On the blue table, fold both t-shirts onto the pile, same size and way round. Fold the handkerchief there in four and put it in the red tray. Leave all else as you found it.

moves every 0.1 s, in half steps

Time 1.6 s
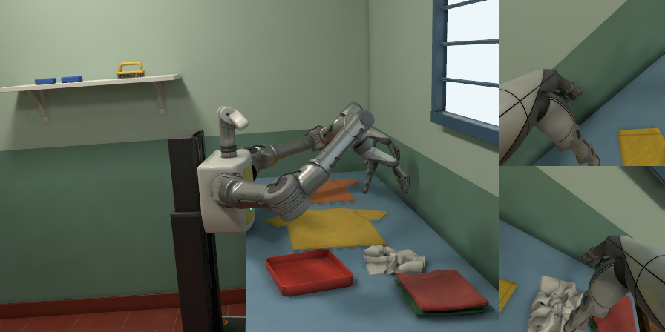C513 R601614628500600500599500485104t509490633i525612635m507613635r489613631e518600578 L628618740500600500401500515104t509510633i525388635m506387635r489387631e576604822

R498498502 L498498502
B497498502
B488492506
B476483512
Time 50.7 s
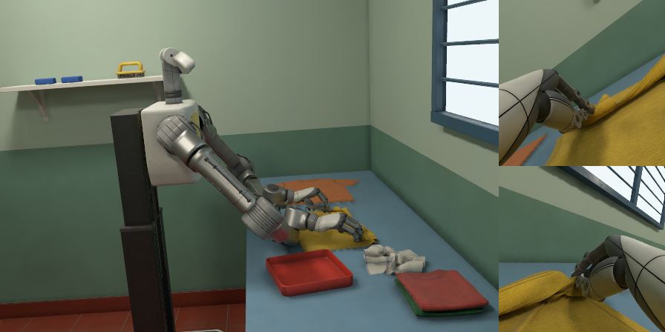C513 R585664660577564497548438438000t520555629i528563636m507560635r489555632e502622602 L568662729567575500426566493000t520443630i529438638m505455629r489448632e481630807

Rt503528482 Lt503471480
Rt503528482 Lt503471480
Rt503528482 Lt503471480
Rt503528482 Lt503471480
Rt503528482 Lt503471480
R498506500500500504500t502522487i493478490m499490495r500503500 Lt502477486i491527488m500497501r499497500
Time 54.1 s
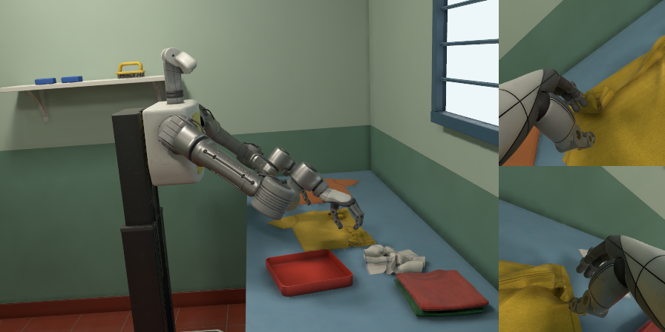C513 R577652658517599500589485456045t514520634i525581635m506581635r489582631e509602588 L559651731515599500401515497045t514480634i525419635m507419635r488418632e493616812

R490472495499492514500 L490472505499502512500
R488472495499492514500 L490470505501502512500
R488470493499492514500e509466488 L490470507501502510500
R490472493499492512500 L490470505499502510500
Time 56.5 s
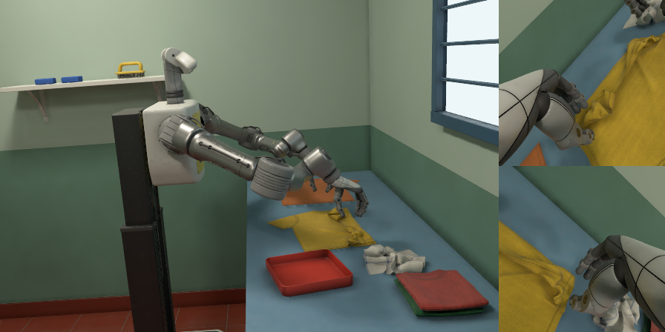C513 R579643659502600500598498517037t514524634i525578636m506578635r489579631e509586577 L566641737502600499408502540037t514476634i524422636m507423635r488422632e495598824

R510500503502470498500 L519502509498526500500
R510500505502468498500 L519502509500524500500
R510500505502468498500 L520502507500524498500
R510502505502470498500 L520504507498526498500
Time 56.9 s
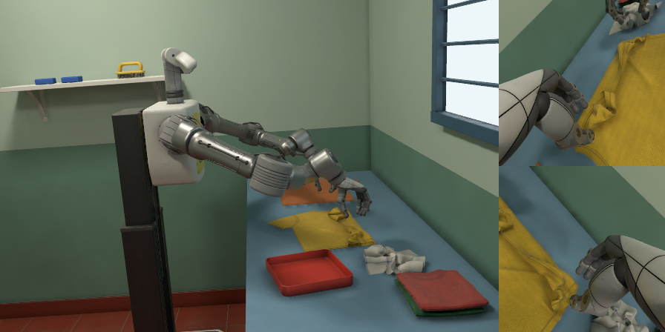C513 R582643661502600502592497540037t514524634i525578636m506578635r489579631e508583576 L570642739502600498418503557037t514476634i524422636m507423635r488422632e496593826

R510502505502470498500 L520504507498526498500
R510502505500468498500 L520504507498524498500
R510502505500468498500 L518504507500524498500
R512502505500468498500 L518504507500526498500
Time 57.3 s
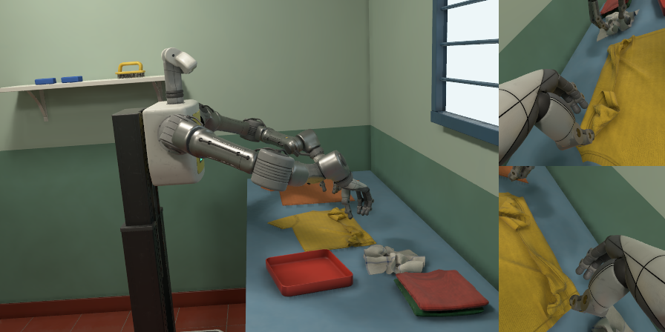C513 R584644662503600502580496560037t514524634i525578636m506578635r489579631e509579576 L575643741503600497430504571037t514476634i524422636m507423635r488422632e497588827

R510502505502470500500 L518504505498526500500
R510500505502470500500e519466513 L518504505498524500500
R510502503502470498500e519462513 L516504505500524498500
R510502505500468498500e523464519 L516506505500526498500
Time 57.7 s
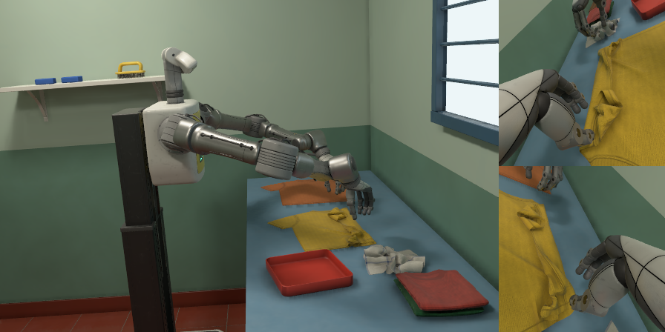C513 R587645663503600504564495576037t514524634i525578636m506578635r489579631e512572578 L579645742503600496444505583037t514476634i524422636m507423635r488422632e501583826

R510504505500468498500e525470524 L516508505500524500500
R512504505500468500500 L520504503500522500500
R512504503500470500500 L518506503500522500500
R512504505500470500500 L520506503500522500500
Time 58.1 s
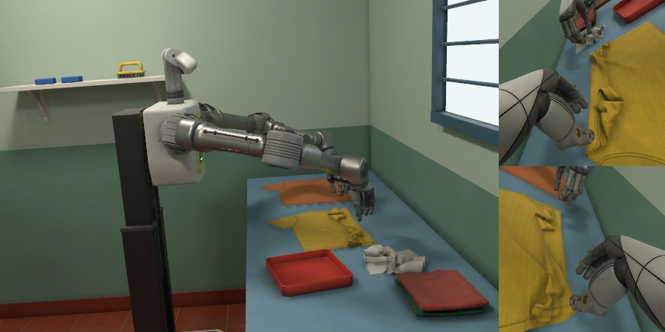C513 R590646664503600505545495589037t514524634i525578636m506578635r489579631e517567582 L583647743502600495459505591037t514476634i524422636m507423635r488422632e505582822

R512506505500468500500 L518508503500522500500
R512510507500468500500 L520508503500522500500
R514512507500468500500 L520512503500520500500
R512514505498468500500 L518514503500520500500
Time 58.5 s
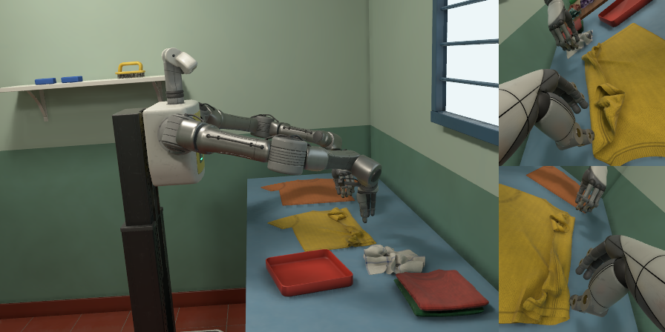C513 R593649665501600505523494597037t514524634i525578636m506578635r489579631e520572589 L588649744501600495474506596037t514476634i524422636m507423635r488422632e509583817

R510514505498468500500 L514516503502522498500
R508516504500468500500 L512518501502522498500
R506518502500468500500 L510520501500522500500
R504522500500468500500e523522559 L506524500500520500500
